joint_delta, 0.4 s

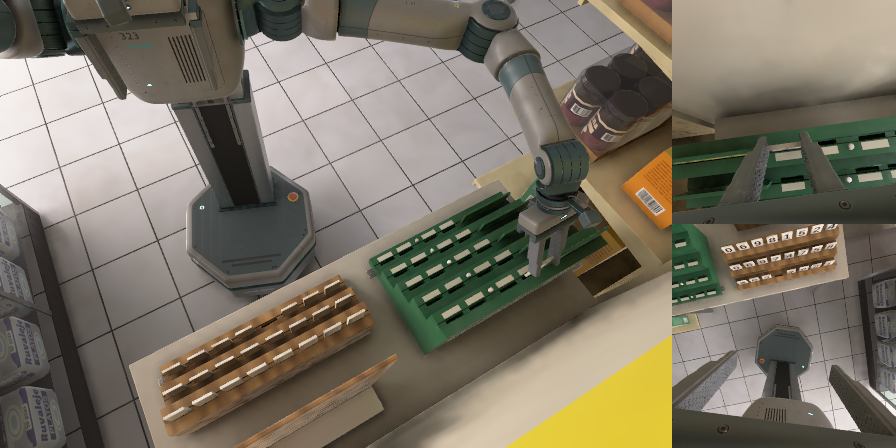R joints 133 10 -80 101 -44 96 -82, 359 53 643, 0 0 -100, 0 -100 0, 128. L joints 73 80 -71 81 77 -67 23, 620 730 295, 41 15 -90, 35 -94 0, 43. Torso joints 829. Base. Camera 867 236 1150, -42 7 -90, 14 99 1

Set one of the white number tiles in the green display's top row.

L487498496501498516506490 B500500500
